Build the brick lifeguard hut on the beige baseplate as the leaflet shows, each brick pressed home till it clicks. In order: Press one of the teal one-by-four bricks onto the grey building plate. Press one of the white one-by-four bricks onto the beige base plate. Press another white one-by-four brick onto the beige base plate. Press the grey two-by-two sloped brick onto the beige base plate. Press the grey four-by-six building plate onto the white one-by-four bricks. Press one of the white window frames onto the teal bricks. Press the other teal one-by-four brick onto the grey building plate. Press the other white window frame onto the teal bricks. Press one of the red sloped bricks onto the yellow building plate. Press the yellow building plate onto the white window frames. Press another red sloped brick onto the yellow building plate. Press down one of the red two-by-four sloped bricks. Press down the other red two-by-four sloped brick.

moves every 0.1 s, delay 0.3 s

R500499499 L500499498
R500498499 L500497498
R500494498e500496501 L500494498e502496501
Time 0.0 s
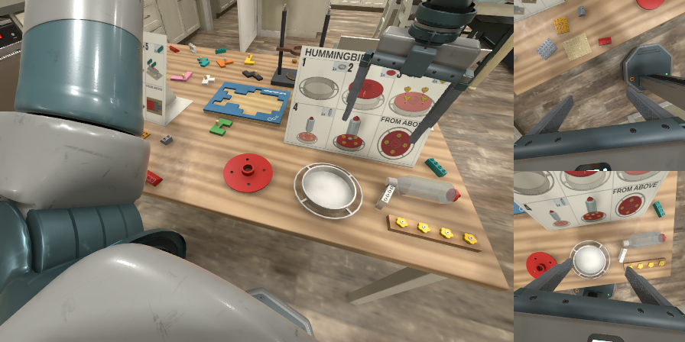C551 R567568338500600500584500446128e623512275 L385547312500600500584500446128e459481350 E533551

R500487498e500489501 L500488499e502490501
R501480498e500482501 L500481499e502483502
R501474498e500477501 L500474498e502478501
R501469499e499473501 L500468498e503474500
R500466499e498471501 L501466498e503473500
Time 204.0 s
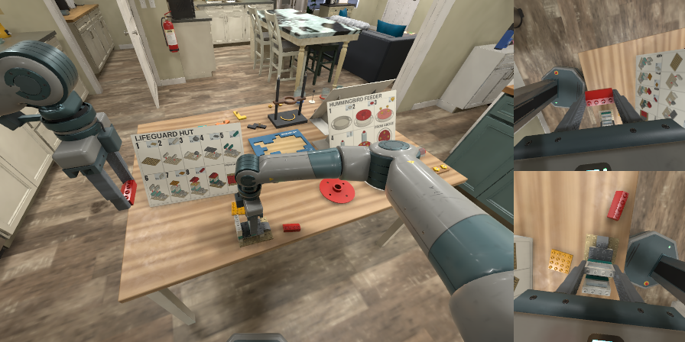C545 R496659344500600500526500404063e579577335 L426589322500600500473500596063e350534286 E500545

R501501499
hold
hold
hold
hold
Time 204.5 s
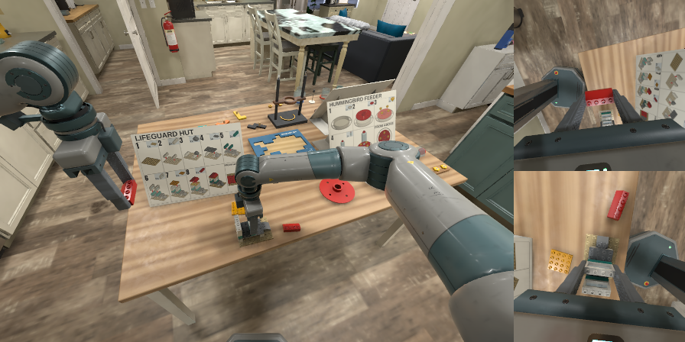C545 R496659344500600500526500404063e579577335 L426589323500600500473500596063e350534286 E500545

hold
hold
R501501499500500500515
hold
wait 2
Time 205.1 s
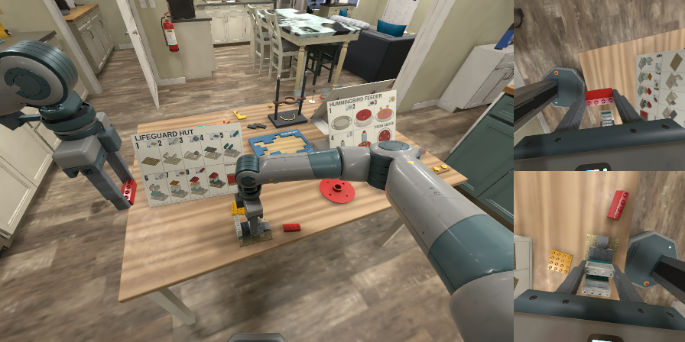C545 R496659344500600500526500403063e579577335 L426589322500600500473500596063e350534286 E500545

R501498498
hold
hold
hold
R501491499
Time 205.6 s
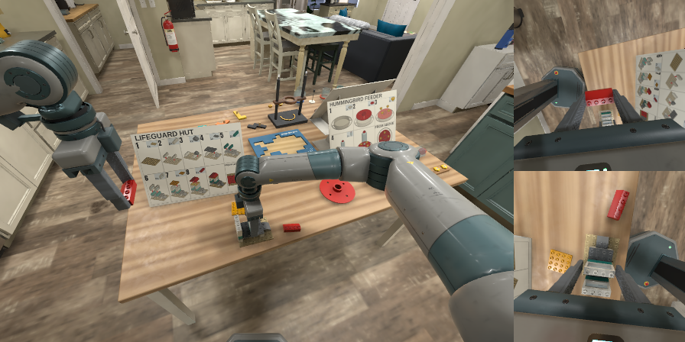C545 R496659344501600500526500404078e579577334 L426589322500600500473500596063e350534286 E500545

R500480500500501501500
R499465503500502501500
R497454508500504500500
R490453522500506500500
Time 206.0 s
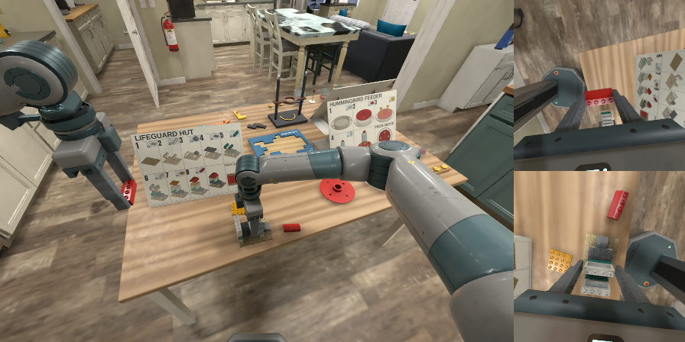C545 R496658344501600500526500403078e579577334 L426589322500600500473500596063e350534286 E500545

R484459535500507500500
R478474548500507500500
R476489554500507500500
R477509550500506500500
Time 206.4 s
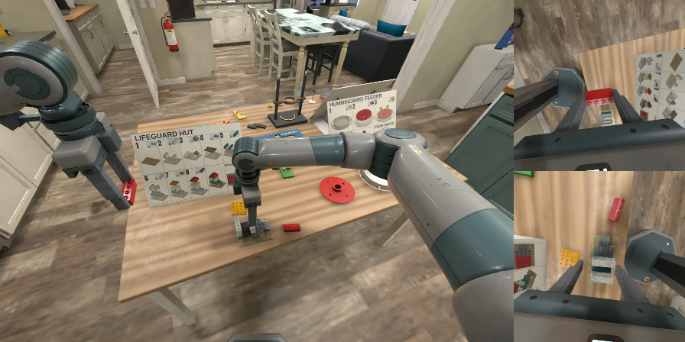C545 R494645348500600500522500402078e579570336 L426589322500600500473500596063e350534286 E500545

R481527541501505500500
R488542526501504500500
R495548514502503500500
R499545505
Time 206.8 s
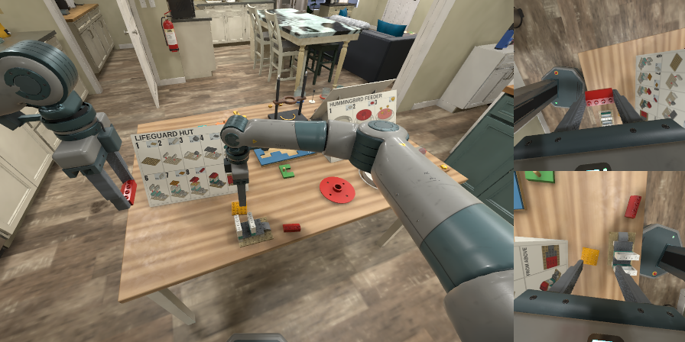C545 R486642364500600499514499401078e568566338 L426589322500600500473500596063e350534286 E500545

R501536501502501501500
R501523499501501501500
hold
R501504499
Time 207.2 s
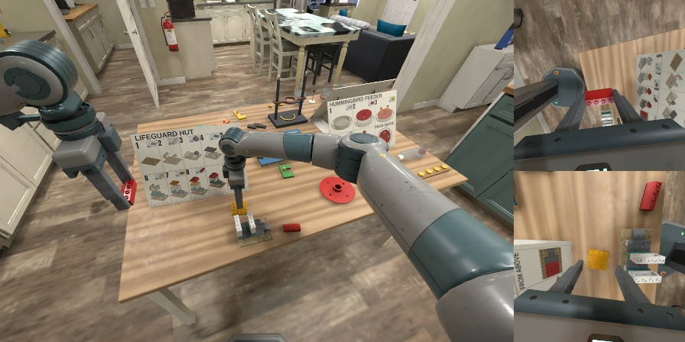C545 R484656370501600499511499401078e561573337 L426589322500600500473500596063e350534286 E500545

hold
hold
hold
hold
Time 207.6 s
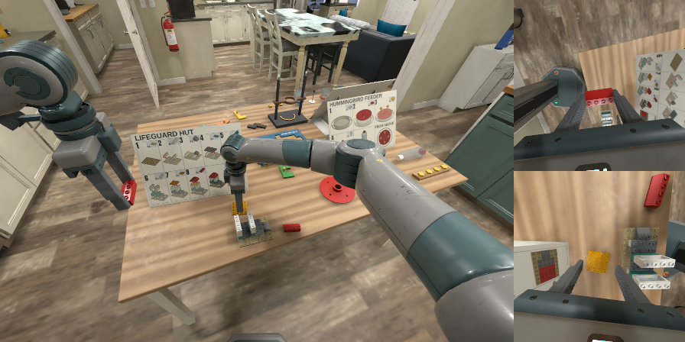C545 R484661370500600500510500401078e561577336 L426589322500600500473500596063e350534286 E500545

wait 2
R500506500
R499514500
R497523501
R497527501
R498527501
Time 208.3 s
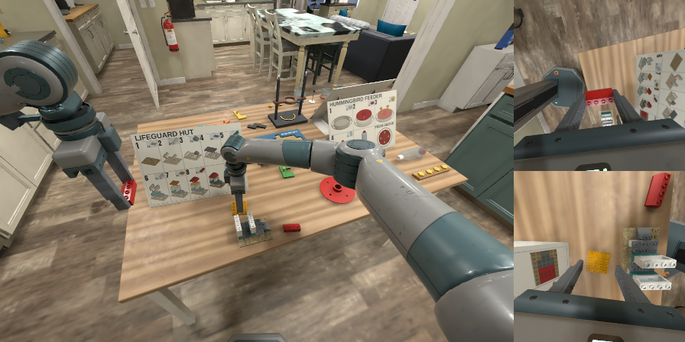C545 R484662370500600500510500401078e561577336 L426589322500600500473500596063e350534286 E500545

R500523500
R500514500
R501507499
hold
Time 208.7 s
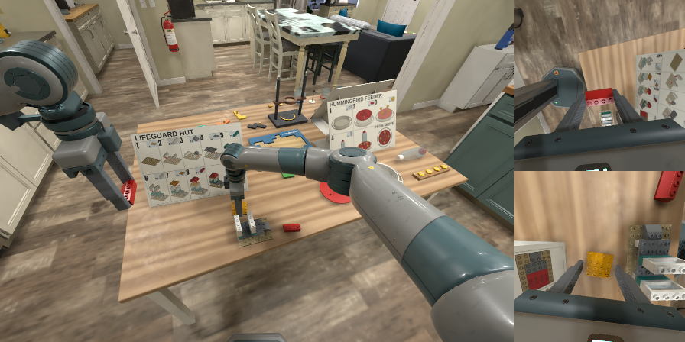C545 R483670371500600500510500401078e558582334 L426589322500600500473500596063e350534286 E500545

R501500499500500500460
R501499499500500500460
R501499499500500500460
R500499499500500500490
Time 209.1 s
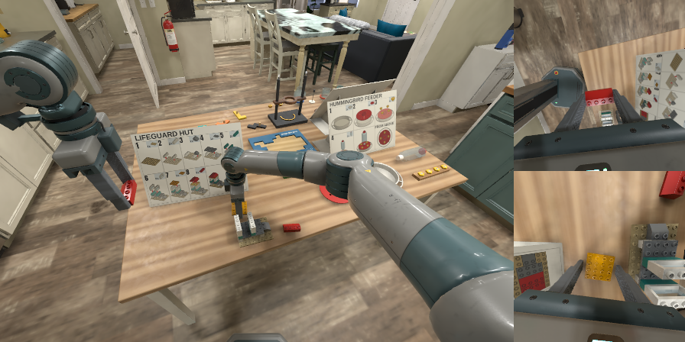C545 R483673371500600500510500401078e557584334 L426589322500600500473500596063e350534286 E500545

R500499499500500500490
R500499499500500500490
R501499499
hold
hold
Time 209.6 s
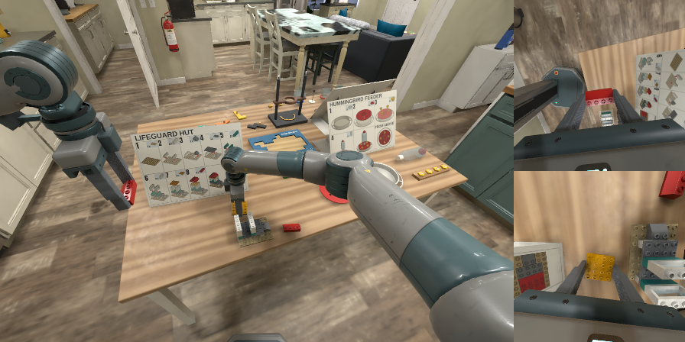C545 R483673371500600500510500401063e557584334 L426589322500600500473500596063e350534286 E500545

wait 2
R501490499
R501479499
R501462499500499500500
R501449498500498500500
R501438498
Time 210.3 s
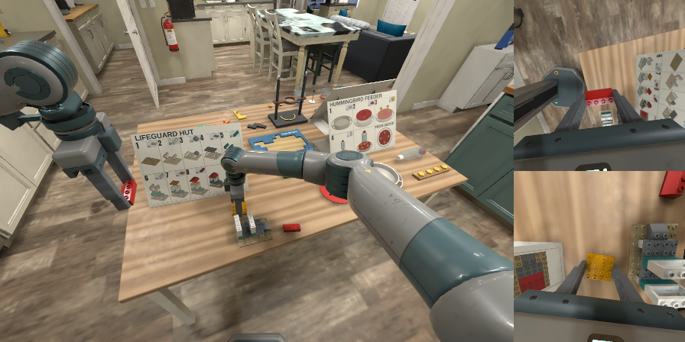C545 R483673371500600500510500401063e557584334 L426589322500600500473500596063e350534286 E500545

R502434495500497500500
R505436485500497500500
R508442473500495500500
R513457457499494500500
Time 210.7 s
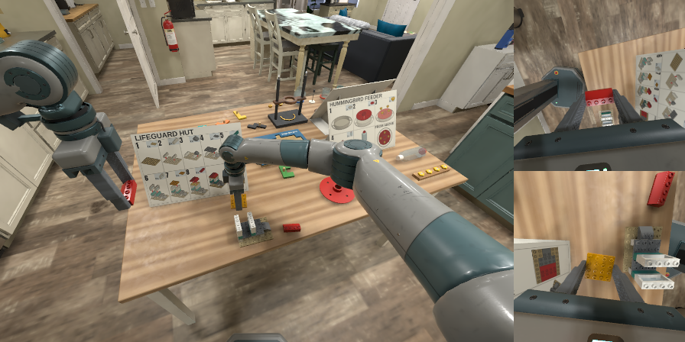C545 R483659371500600500511500401063e560576336 L426589322500600500473500596063e350534286 E500545

R516473445499493500500
R518488438499494499500
R517496439499494499500
R513506453499494500500
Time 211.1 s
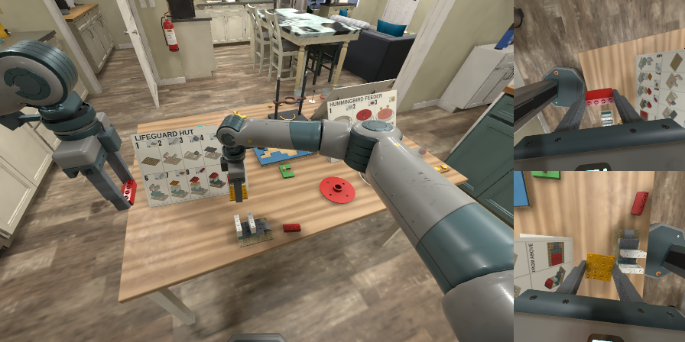C545 R484642366500600501515501401063e566565338 L426589322500600500473500596063e350534286 E500545

R509514470498495500500
R505514485499496500500
R502509494499498500500
hold
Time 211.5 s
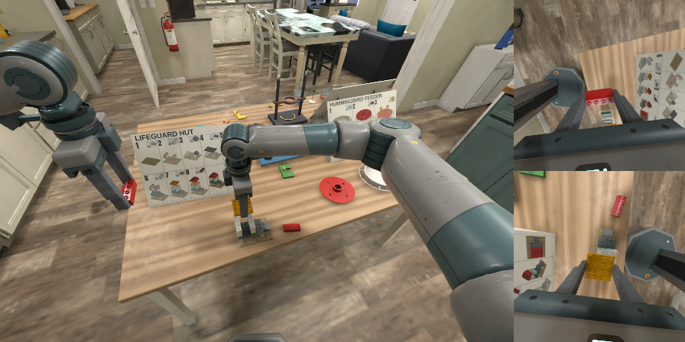C545 R489637346500600501523501403063e574565338 L426589322500600500473500596063e350534286 E500545

hold
R501499498
hold
hold
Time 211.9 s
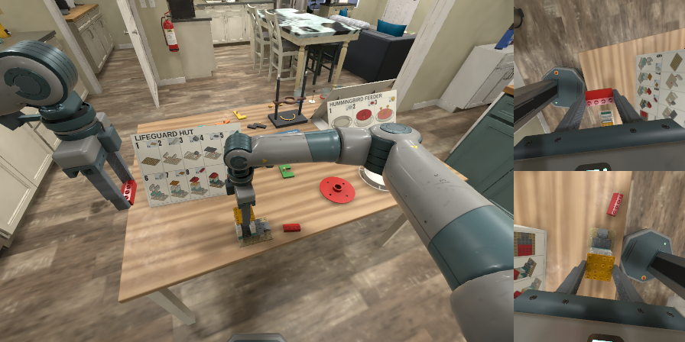C545 R491641342500600500526500404063e575567337 L426589322500600500473500596063e350534286 E500545

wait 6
R501504499
R501510500
R501516500
R501518500
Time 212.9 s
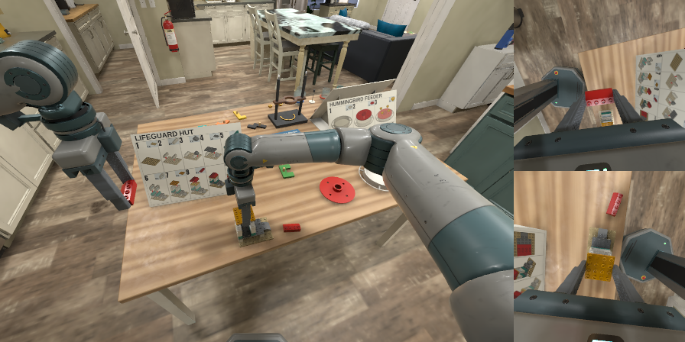C545 R491641342500600500526500404063e575567337 L426589322500600500473500596063e350534286 E500545

R501517499
R501515499
hold
hold
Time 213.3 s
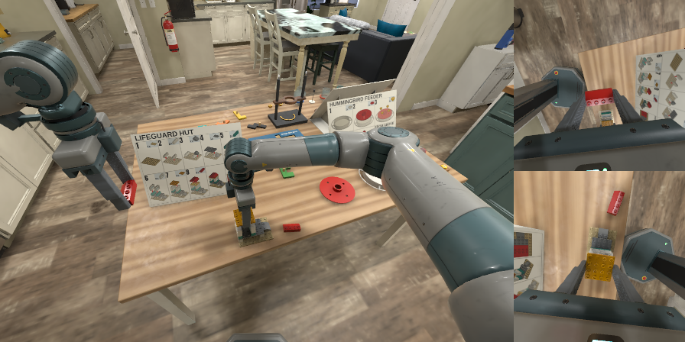C545 R491645343500600500526500404063e575570337 L426589322500600500473500596063e350534286 E500545

R501501499
hold
hold
hold
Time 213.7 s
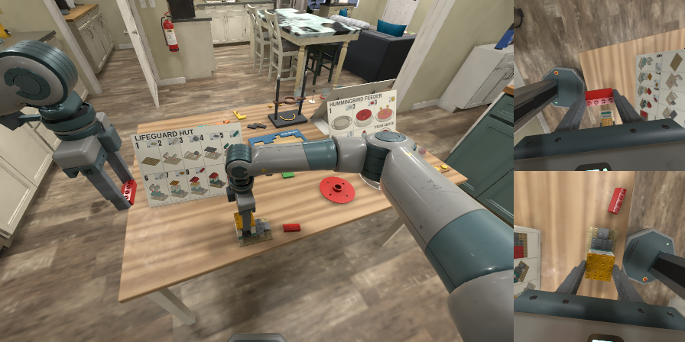C545 R491649343500600500526500404063e575572336 L426589322500600500473500596063e350534286 E500545

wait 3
R501500499
R500501499
R500502499
R500503499
R501506499
R501508499
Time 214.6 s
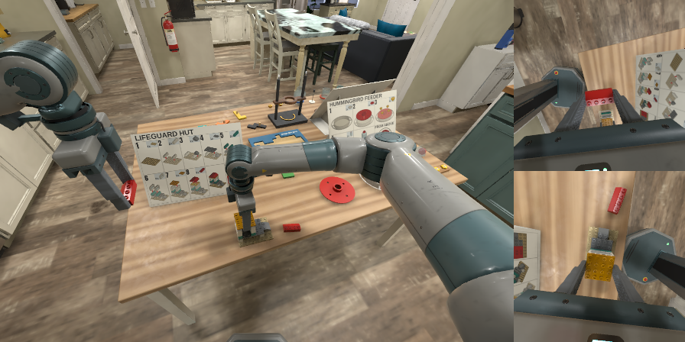C545 R491650343500600500526500404063e575572336 L426589322500600500473500596063e350534286 E500545

R501511499
R501513499
hold
hold
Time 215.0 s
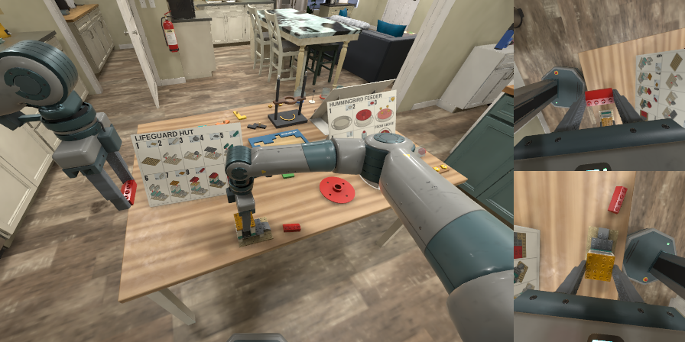C545 R490650343500600500526500404063e575573336 L426589322500600500473500596063e350534286 E500545

R502505498
R502501498
hold
R502500498
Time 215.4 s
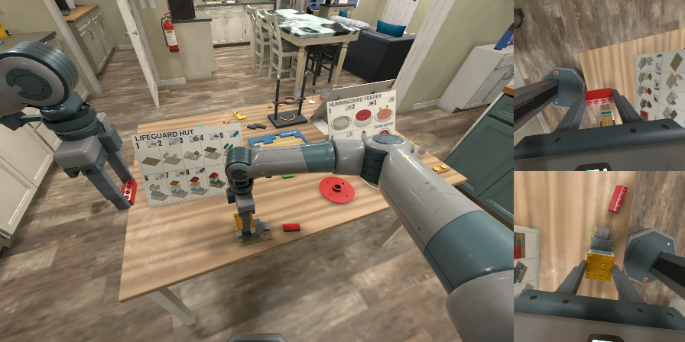C544 R490651343500600500526500404063e574574337 L426589323500600500473500596063e350535287 E500545

hold
hold
hold
R501500499
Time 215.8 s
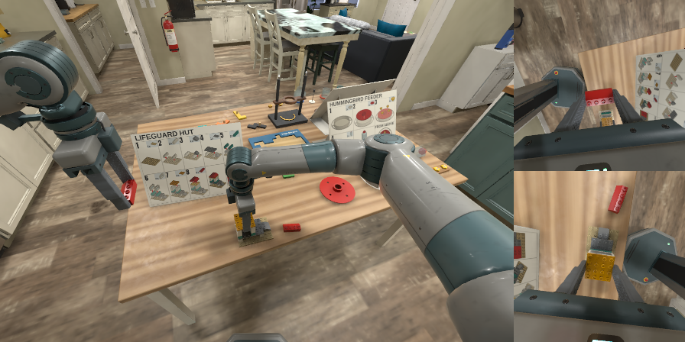C545 R490651343500600500526500404063e575573336 L426589322500600500473500596063e350534286 E500545

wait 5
R501500499500500500515
hold
hold
hold
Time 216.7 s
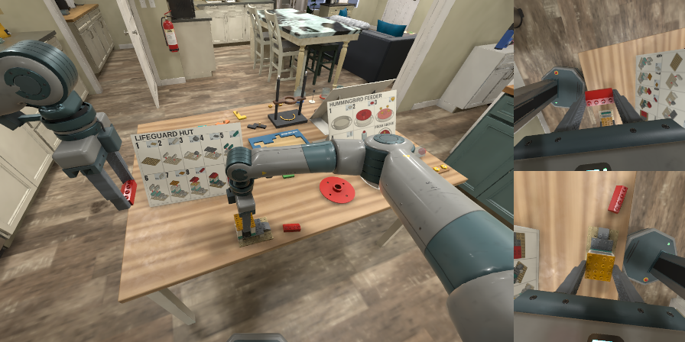C545 R490651343500600500526500404063e575573336 L426589322500600500473500596063e350534286 E500545

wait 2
R501492499500495500500
R502484499500490500500
R507474500500482500500
R514470501500475500500
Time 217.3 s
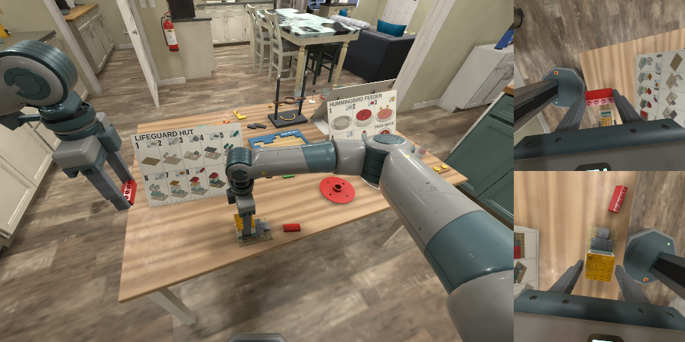C545 R490651342500600500526500404078e575573336 L426589322500600500473500596063e350534286 E500545

R525471502500469500500
R535478503500465500500
R546486504500464500500e543482493
R553493505500463500500e547484490
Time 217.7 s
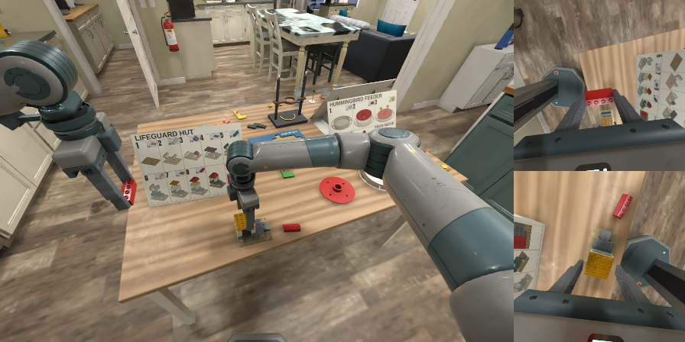C545 R492645343500600500542500409078e577569337 L426589322500600500473500596063e350534286 E500545

R557496506500463500500
R559499506500463500500
R559500506500463500500
R557504506500463499500
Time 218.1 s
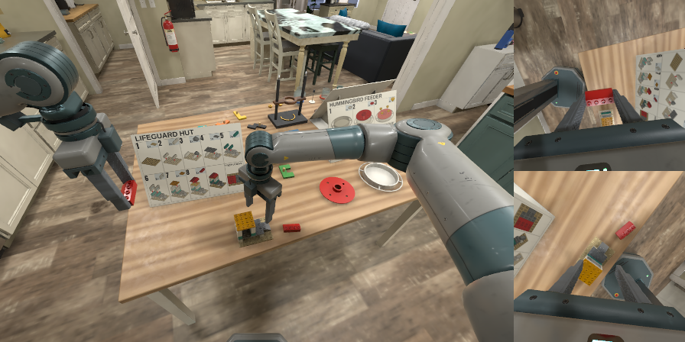C545 R505640344500600500574501433078e589563335 L426590322500600500473500596063e350535286 E500545

R551516505500465499500
R542530504500468499500
R528542502500475500500
R516547501500481500500
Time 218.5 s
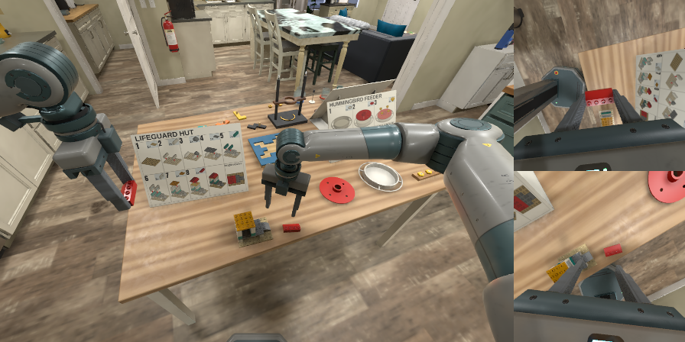C545 R521640346499600500593501463078e606560329 L426590322500600500473500596063e350535286 E500545

R507544499500487500500
R503535499500491500500
R501522499
hold
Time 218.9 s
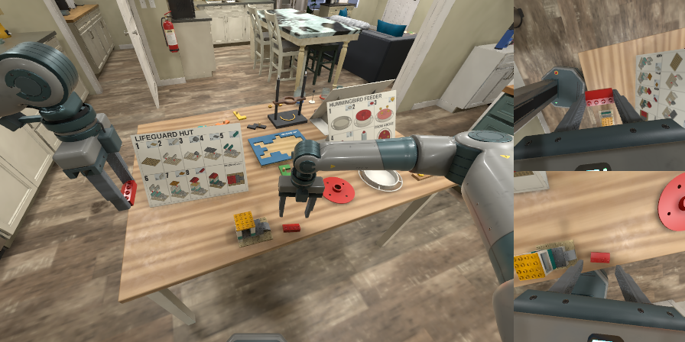C545 R534652348500600500600500499078e614565325 L426590322500600500473500596063e350535286 E500545

hold
hold
hold
hold
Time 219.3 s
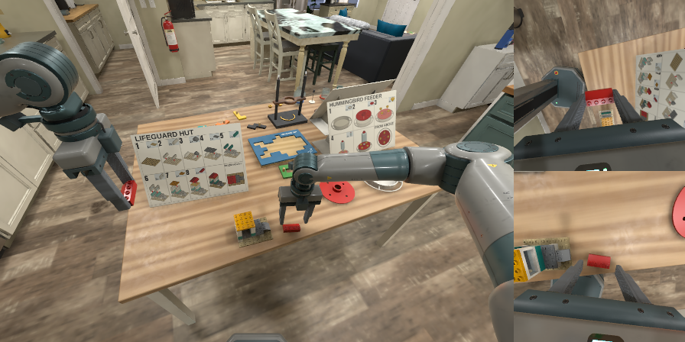C545 R535661348500600500600500507078e613570324 L426590322500600500473500596063e350535286 E500545

hold
hold
hold
R500499499
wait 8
R500507499
R500515499
R500522498
R500525499
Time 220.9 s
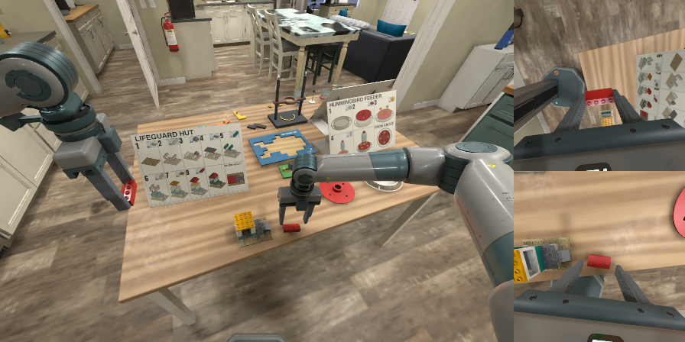C545 R534661348500600500600500507078e613570324 L426590322500600500473500596063e350535286 E500545

R500524499501500500500
R501522499
R501515499
hold
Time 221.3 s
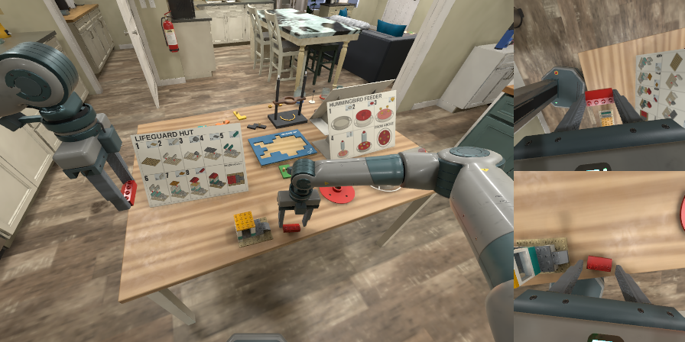C545 R534667348500600500600500507078e612574324 L426590322500600500473500596063e350535286 E500545

hold
R500500499500500500460
R500499499500500500460
R500499499500500500460
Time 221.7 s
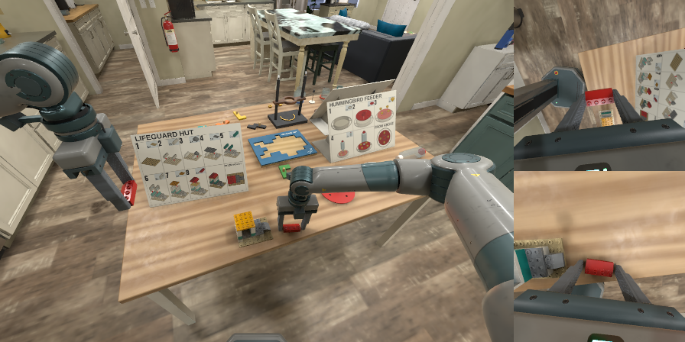C545 R534673348500600500600500507078e611577323 L426590322500600500473500596063e350535286 E500545

R501499499500500500490
R501499499500500500490
R501499499500500500490
hold
hold
